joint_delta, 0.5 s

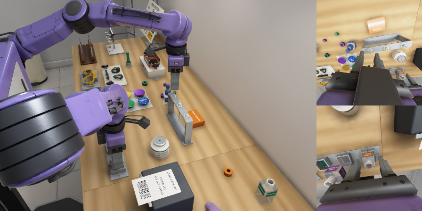R joints 140 39 41 134 97 70 53, 344 -149 60, -6 0 -100, -4 -100 1, 53. L joints 115 0 60 49 -19 -104 51, 608 18 163, 0 -1 -100, -39 -92 1, 31. Torso joints 653. Base. Camera 308 -641 626, 27 74 -61, 94 -35 -1

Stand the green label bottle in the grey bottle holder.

R554550462382505592321504 B500500500
